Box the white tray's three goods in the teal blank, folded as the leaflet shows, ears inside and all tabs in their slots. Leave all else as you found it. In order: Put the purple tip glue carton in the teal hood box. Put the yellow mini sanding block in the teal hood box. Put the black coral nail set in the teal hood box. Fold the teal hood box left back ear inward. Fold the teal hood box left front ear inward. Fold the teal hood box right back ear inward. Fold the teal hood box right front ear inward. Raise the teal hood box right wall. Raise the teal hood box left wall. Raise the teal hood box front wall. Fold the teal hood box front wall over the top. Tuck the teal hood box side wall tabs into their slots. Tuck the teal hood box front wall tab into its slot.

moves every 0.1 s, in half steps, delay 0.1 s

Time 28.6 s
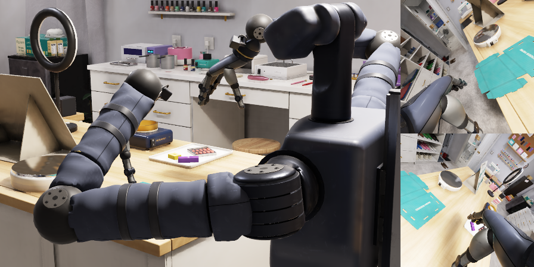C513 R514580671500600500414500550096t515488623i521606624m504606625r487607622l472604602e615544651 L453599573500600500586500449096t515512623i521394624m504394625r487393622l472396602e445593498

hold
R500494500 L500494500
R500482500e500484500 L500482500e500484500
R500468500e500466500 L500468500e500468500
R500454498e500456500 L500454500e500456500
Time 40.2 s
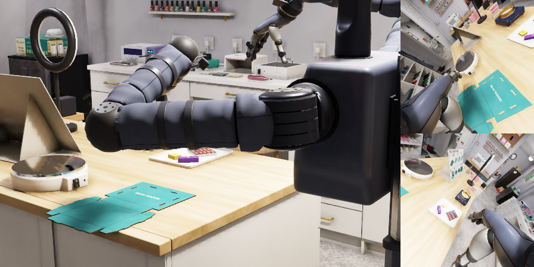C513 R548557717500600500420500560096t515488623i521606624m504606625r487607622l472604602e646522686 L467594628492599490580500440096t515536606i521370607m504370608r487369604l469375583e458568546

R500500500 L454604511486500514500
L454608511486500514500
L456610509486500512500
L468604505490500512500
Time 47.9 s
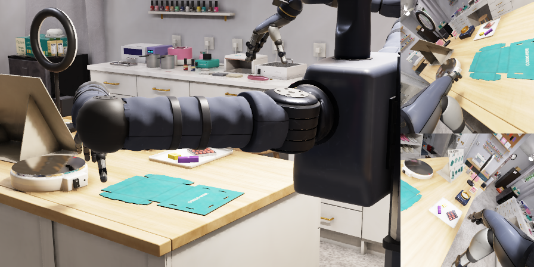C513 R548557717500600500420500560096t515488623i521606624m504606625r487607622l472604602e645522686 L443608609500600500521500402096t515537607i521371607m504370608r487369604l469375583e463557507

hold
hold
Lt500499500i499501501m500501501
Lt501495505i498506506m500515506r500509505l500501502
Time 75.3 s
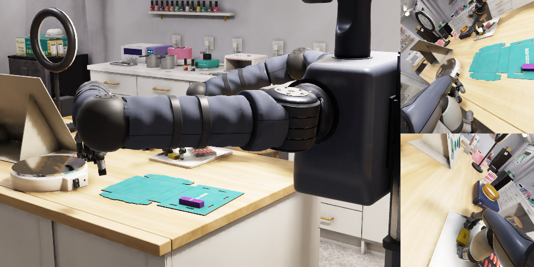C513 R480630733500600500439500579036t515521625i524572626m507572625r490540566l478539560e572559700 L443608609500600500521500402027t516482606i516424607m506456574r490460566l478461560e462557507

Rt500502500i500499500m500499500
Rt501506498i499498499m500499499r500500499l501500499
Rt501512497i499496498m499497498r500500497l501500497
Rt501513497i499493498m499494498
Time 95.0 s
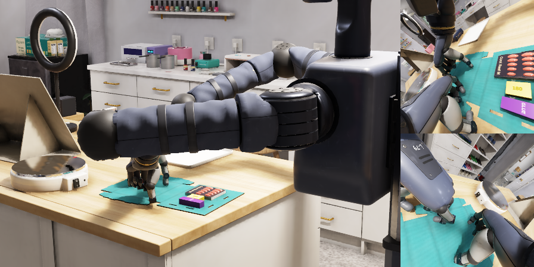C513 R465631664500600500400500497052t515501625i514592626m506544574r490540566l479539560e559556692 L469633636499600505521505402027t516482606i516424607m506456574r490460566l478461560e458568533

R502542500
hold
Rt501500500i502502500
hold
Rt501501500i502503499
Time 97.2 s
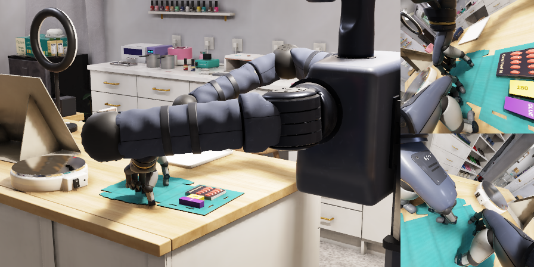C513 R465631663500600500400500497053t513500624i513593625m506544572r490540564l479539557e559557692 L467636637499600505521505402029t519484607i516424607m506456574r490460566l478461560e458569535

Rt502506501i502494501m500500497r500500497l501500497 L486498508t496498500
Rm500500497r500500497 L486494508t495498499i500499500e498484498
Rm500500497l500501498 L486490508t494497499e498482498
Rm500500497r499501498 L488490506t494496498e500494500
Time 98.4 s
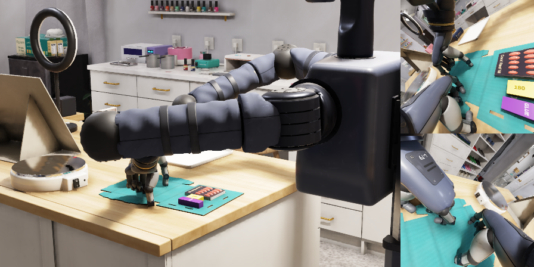C513 R465631663500600500400500497053t514501625i513593625m506545564r490542557l478541552e559556692 L467636637499600505521506402028t517484607i516425607m506456574r490460566l478461560e458569534

L482508509
L486502508i500498501
L488498508t498498499
Ri502491501m500500499r500501499l500500499 L490494508t497497499i500499500
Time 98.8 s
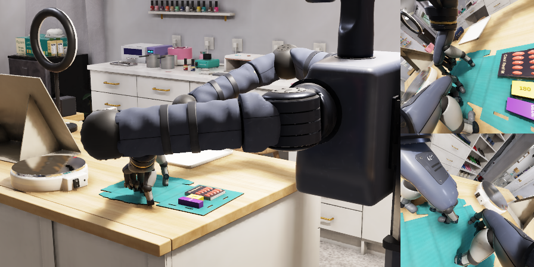C513 R465631663500600500400500497053t514501625i513593625m506545564r490542557l478541552e559556692 L466635637499600505521505402030t519485607i516423608m506456574r490460566l478461560e458568535

Rt501510501 L488492508t496497499i500501500
Ri502490501 L488490508t495497499
Rr500500499l500501499 L486492510t495496498
L486494510t495496498i500500499
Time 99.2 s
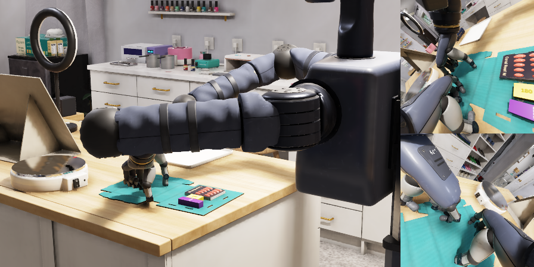C513 R465631663500600500400500497053t514500625i513593625m506545563r490543556l478542551e559556692 L466633638499600505521505402029t518484607i516424608m506456574r490460566l478461560e457567535

L486496510t495496498
L482498511
L478504513t496498499
L478510513
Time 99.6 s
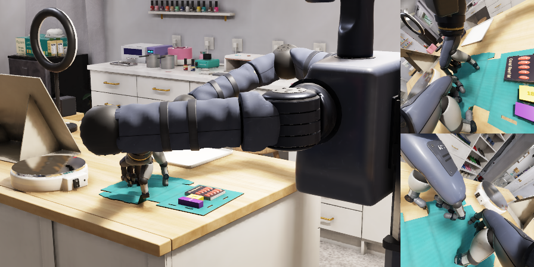C513 R464631663500600500400500497053t514500625i513593625m506545563r490543556l478542551e559556692 L463632640499600505521505402026t514481606i516424607m506456574r490460566l478461560e457567536

L480512513t499500500
L482514513
L484516512t500501500
L486514508t501501500
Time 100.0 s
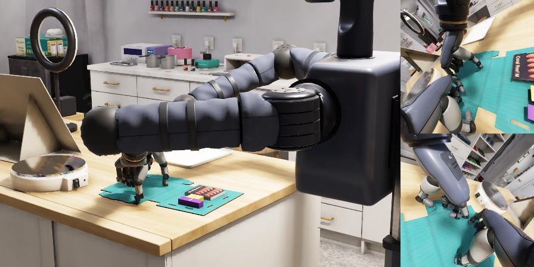C513 R464631663500600500400500497053t514500625i513592625m506545563r490543556l478542551e559556692 L460633641499600505521505402026t514481606i516424607m506456574r490460566l478461560e457568538

L490510506
Lt501501500
hold
Lt501501501
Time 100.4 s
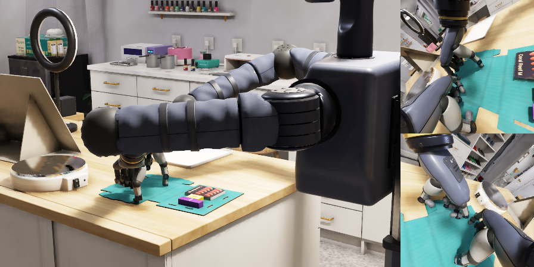C513 R464631663500600500400500497053t514500625i513592625m506545563r490543556l478542551e559556692 L460634641499600505521506402027t515481606i516424607m506456574r490460566l478461560e458568538

Rt501509501i502492501 Lt501502501
L500496500
L506484494500502500500e498480490
L508478494e498478490
L500478498498498498500e500488496
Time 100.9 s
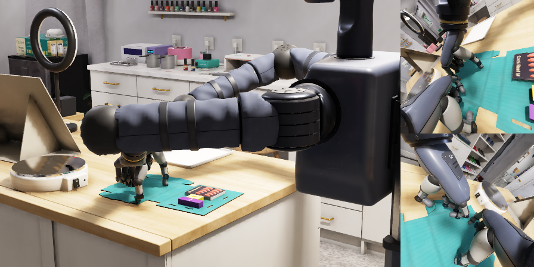C513 R464631663500600500400500497053t514500625i513592625m506545563r490543556l478542551e559557692 L462630640498600506520506402028t516483607i516424607m506456574r490460566l478461560e457565536

L466490511494488496500t500499500e500490510
L431506520490476496500
L419512526488470496500
L417508527488470496500
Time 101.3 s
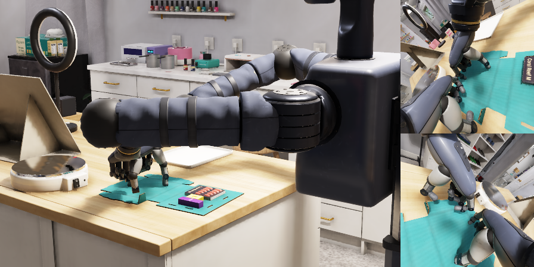C513 R464631663500600500400500497053t514500625i513592625m506545563r490543556l478542551e559557692 L451629643501600500535499406028t516482607i516424607m506456574r490460566l478461560e458564542

L417512525488470496500
L421514524490472496500
L449524516494482498500
L480534509e503508520
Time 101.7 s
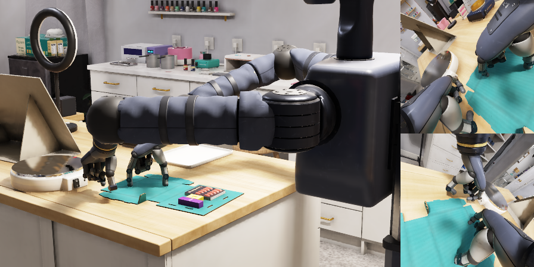C513 R464631663500600500400500497053t514500625i513592625m506545563r490543556l478542551e559557692 L437631646505600493551492414028t516482607i516424607m506456574r490460566l478461560e459566551

L496534504
L498526502
L500518498
L506512494i500500501
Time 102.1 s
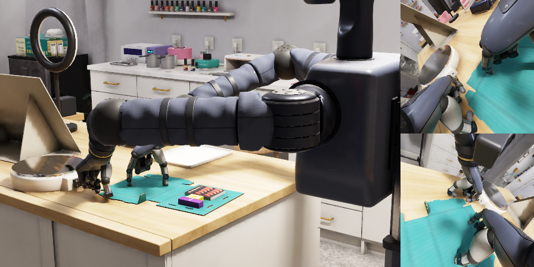C513 R464631663500600500400500497053t514500625i513592625m506545563r490543556l478542551e559557692 L437636647504600494552492415027t516482607i516424606m506456574r490460566l478461560e459567552

L510510492
L512510492i500500502
L508506494
L504500498i500504501
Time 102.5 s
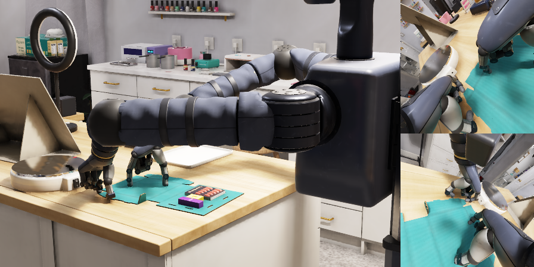C513 R464631663500600500400500497054t514500625i513592625m506545563r490543556l478542551e559557692 L438635645504600494552493415029t516482607i516420608m506456574r490460566l478461560e459566550

L502498502i501506500
L502496502i501508499
L504494500i501509498
L502494500
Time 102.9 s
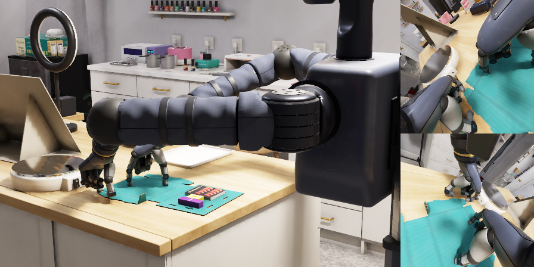C513 R464631663500600500400500497054t514500625i514592625m506545563r490543556l478542551e559557692 L439634645504600493552492415030t516482607i515419609m506456574r490460566l478461560e459565549

L492500508i502510497
L482510515i502511497
L484522514i501508497
L490528508i500498500
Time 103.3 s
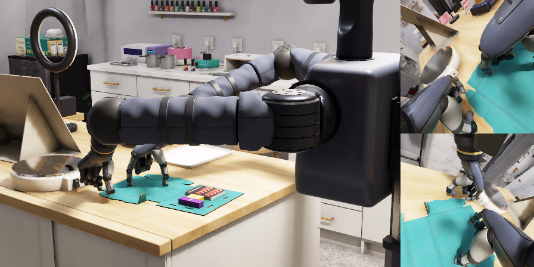C513 R464631663500600500400500497054t514500625i514592625m506545563r490543556l478542551e559557692 L437634646505600493552492415025t516482607i517429607m506456574r490460566l478461560e459567552

L498522500i499495501
L506512496i499493503
L510512494i499493503
Rt501510500i502491501 L512512492i499495503e498490492
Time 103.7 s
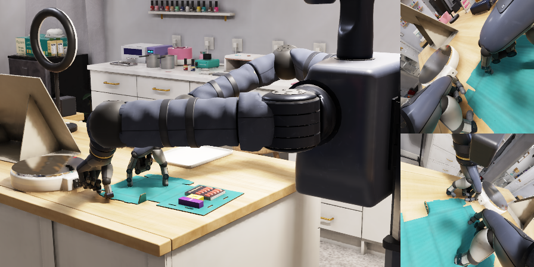C513 R464631663500600500400500497053t514500625i513592625m506545563r490543556l478542551e559557692 L438635646504600494552493415026t516482607i517425606m506456574r490460566l478461560e459567550

L510508496i499496503e498492498
Re496512498 L502504498496500498500
Rt501509501i502493501 L500502500i500500502
Rt501506501i502494501m500500501r500500501l501499501 L498498502
